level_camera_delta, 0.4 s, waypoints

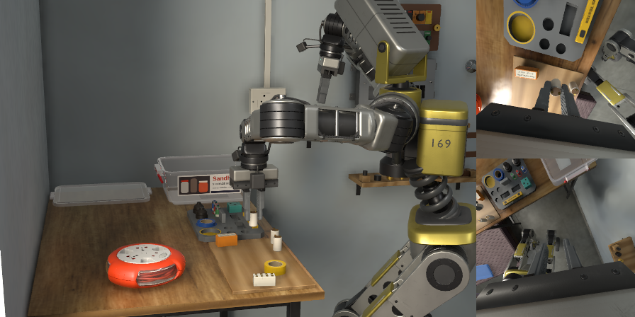R 240 271 1941, -17 99 0, 2 0 100, 30. L 42 514 1602, 0 100 -1, 97 0 24, 20. Base. Camera 594, 0 23 97, 100 -1 0

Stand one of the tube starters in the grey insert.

R500500500500500500500 L446520577501502501498 B500500500
